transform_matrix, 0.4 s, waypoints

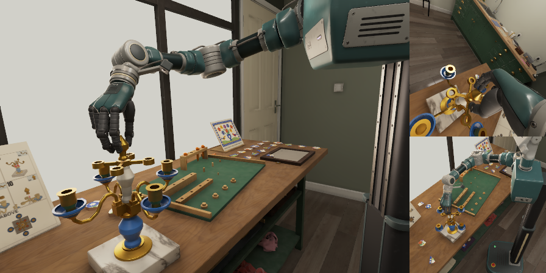R 524 106 296, 1 -1 -100, 0 100 -1, 37, tips 15 21 124, 23 73 125, 6 73 125, -10 40 66, -22 39 60. Base. Camera 248 553 399, 19 -96 -19, -98 -18 -4
matrix: -1.000 0.000 0.005 0.524 0.000 1.000 -0.006 0.106 -0.005 -0.006 -1.000 0.296; gripper: 0.037; thumb: 0.015 0.021 0.124; index: 0.023 0.073 0.125; middle: 0.006 0.073 0.125; ring: -0.010 0.040 0.066; little: -0.022 0.039 0.060
base: 0.000 0.000 0.000

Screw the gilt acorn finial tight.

matrix: -0.694 -0.720 0.005 0.524 -0.720 0.694 0.000 0.107 -0.003 -0.004 -1.000 0.295; index: 0.023 0.072 0.125; little: -0.021 0.039 0.060
